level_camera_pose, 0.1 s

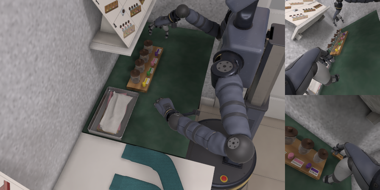R 37 1218 1399, -14 99 4, -95 -14 29, 80, tips 15 -1 124, 24 94 125, 6 94 125, -10 40 66, -22 39 59. L 54 1216 848, -11 94 33, 29 35 -89, 40, tips 15 -19 124, 21 -74 125, 4 -74 126, -13 -75 122, -28 -77 110. Base. Camera 1372, -4 79 61, 100 5 0
R509804600486599504405486529080t500500500i500500500m500500500r500500500l500500500 L514804462489594533529535411040t500500500i500500500m500500500r500500500l500500500 B500500500

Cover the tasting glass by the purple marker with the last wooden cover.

R516804600484598506406483529080 Lt500499500
